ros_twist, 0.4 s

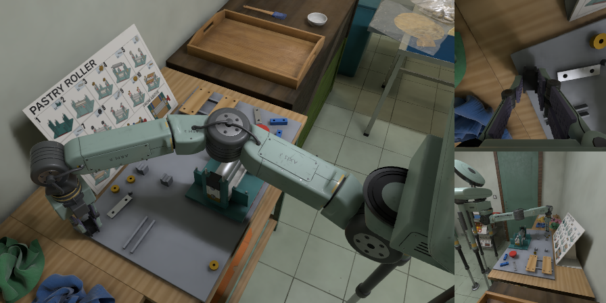R 851 223 51, 1 0 -100, -34 -94 0, 23. Camera 345 428 845, 29 -56 -77, -88 -47 0

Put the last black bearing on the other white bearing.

twist: {linear: {x: -0.026, y: -0.040, z: 0.066}, angular: {x: 0.01, y: 0.01, z: 0.03}}
gripper: {position: 0.015}
